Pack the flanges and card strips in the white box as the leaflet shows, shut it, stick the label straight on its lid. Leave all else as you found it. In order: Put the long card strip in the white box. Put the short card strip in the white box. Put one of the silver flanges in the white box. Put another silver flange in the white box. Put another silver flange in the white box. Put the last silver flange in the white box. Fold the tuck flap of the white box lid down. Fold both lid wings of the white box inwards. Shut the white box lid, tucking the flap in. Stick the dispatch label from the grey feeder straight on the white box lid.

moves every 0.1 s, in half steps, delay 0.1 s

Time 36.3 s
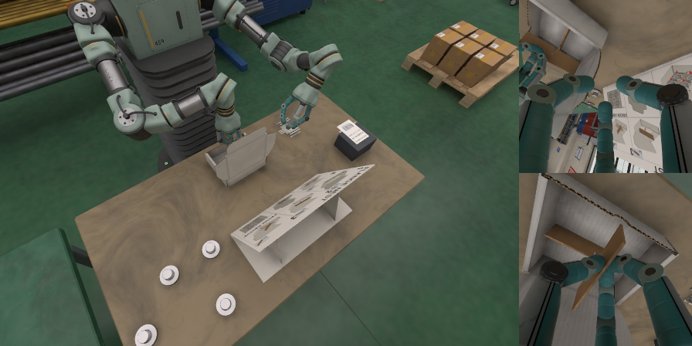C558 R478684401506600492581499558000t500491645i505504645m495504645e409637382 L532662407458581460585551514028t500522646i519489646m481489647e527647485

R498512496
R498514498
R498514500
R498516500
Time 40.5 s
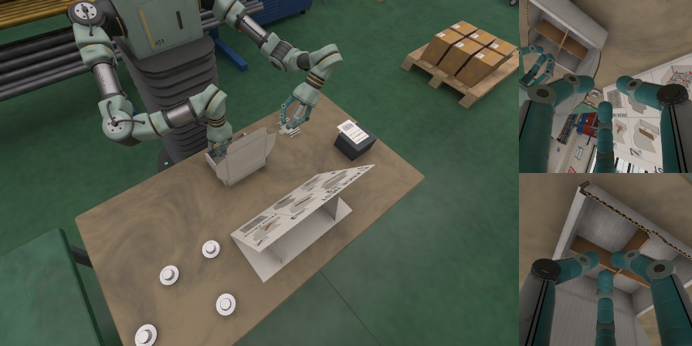C558 R467687390507599491580500560015t500484647i513508646m487508647e394640376 L532662407458581460585551514028t500522646i519489646m481489647e527647485

R397484418500494502500e396494472
R395490416498494502500e396496480
R395494418498494502500e398500488
R395496418500496502500e400502496
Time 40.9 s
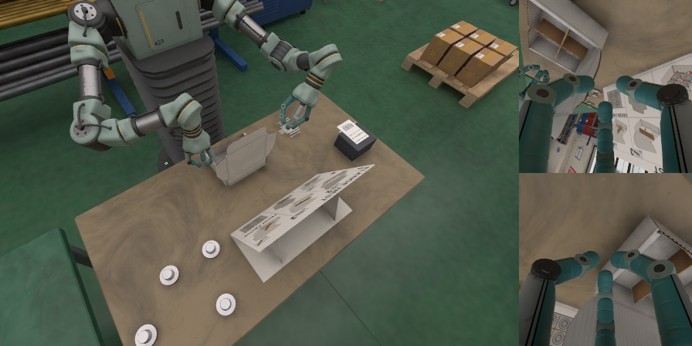C558 R449684375506599491577501563015t500484647i513508646m487508647e374639372 L532662406458581460585551514028t500522646i519489646m481489647e527647485

R397500418500496502500
R397502418500496504500
R397504418498494504500
R397502418498494502500
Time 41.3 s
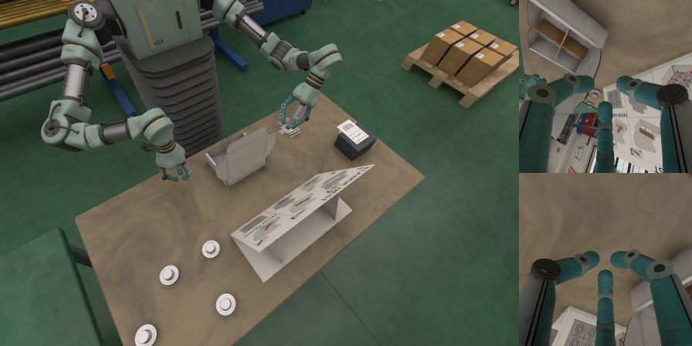C558 R430685360505600492576502565015t500484647i513508646m487508647e356638372 L532661406458581460585550514028t500522646i519489646m481489647e527647485

R397504418498494502500e428506515
R399502418498494502500t500496500i504502500m496502500e438502515
R405502423498492504500t500488500i512507500m489507500e450500513
R415500429t500483500i516509500m484509500
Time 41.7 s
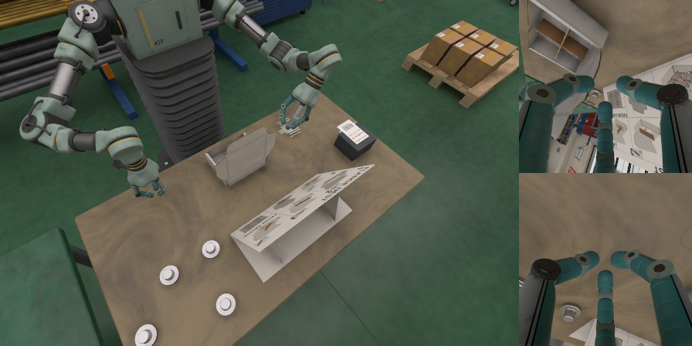C558 R410686343504600491572504569023t500480647i516509646m484509647e343638375 L532661406458581460585550514028t500522646i519489646m481489647e527647485

R435500447498494502500
R457498465
R478498484
hold
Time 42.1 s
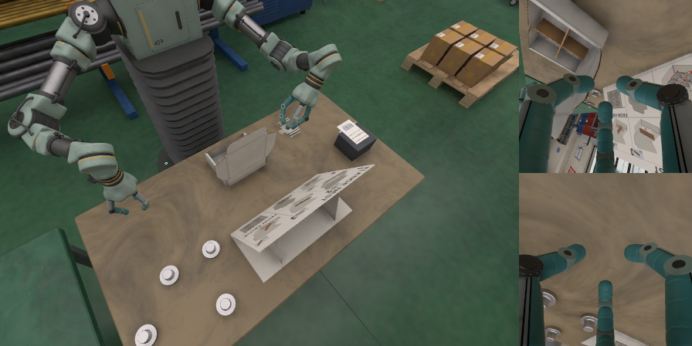C558 R401686335503600491570504571051t500466647i529517647m471517647e338637376 L531661406458582460585550514028t500522646i519489646m481489647e527647485

hold
hold
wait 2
R502496504
R504496504
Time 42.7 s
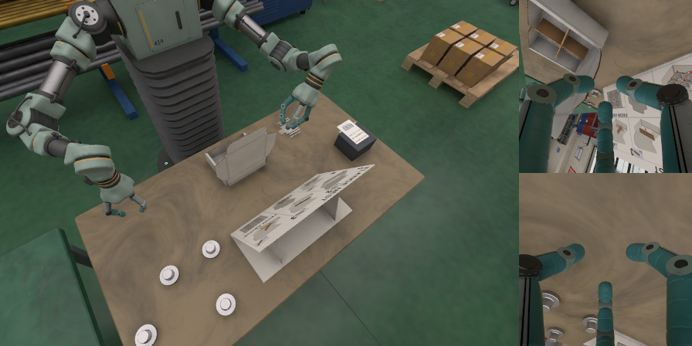C558 R400686335503599490571505571052t500466647i529517647m470517647e338637376 L532661406458582460585550514028t500522646i519489646m481489647e527647485

hold
hold
hold
hold
B500496505
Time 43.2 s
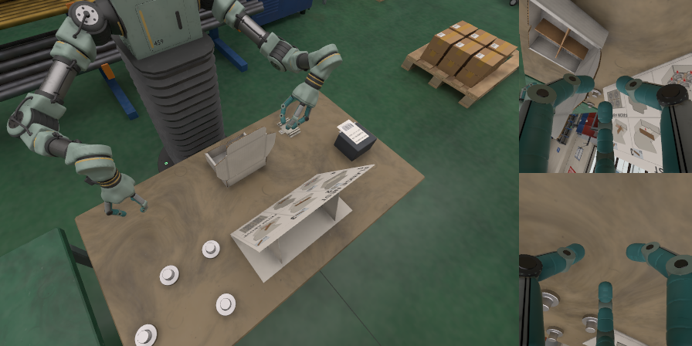C558 R401686335503599490571505571052t500466647i529517647m470517647e339637376 L532662406458582460585550514028t500522646i519489646m481489647e527647485

B499488515
B499478528
B499469539
B500461549
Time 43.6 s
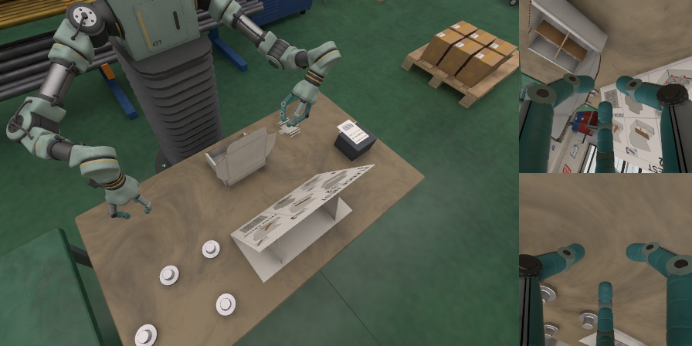C558 R408686330504599490564505577052t500466647i529517647m470517647e341637367 L532662413462581456583551521028t500522646i519489646m481489647e521647489

B500453559
R498500500 B500446568
B500441575
B501438579
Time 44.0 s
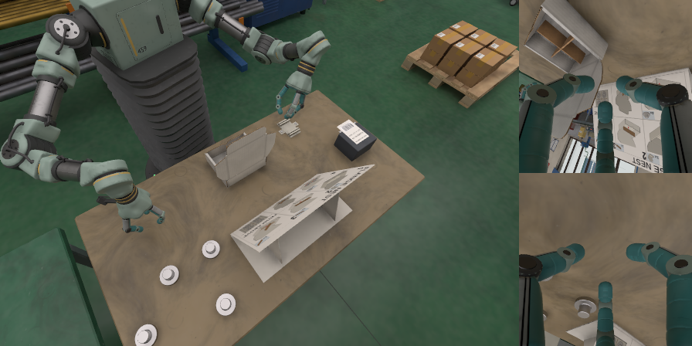C558 R423686319506599492548505588052t500466647i529517647m470517647e350637345 L528661425471581449578551537028t500522646i519489646m481489647e505647498

B501435582
B501434583
B501435583
B501437580
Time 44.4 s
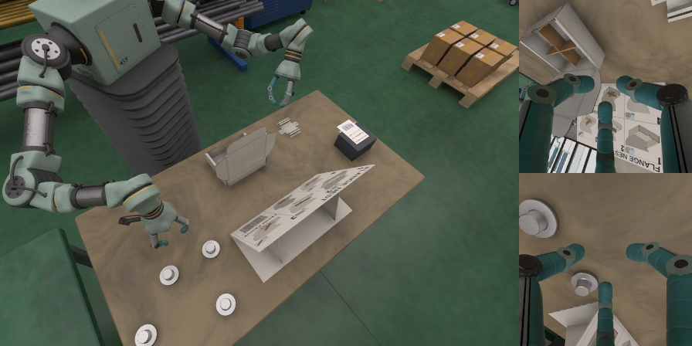C558 R444686311507599493526505596052t500466647i529517647m470517647e367637319 L522661438484582444567550555028t500522646i519489646m481489647e482647504

B501440576
B501445570
B500451562
B500459552
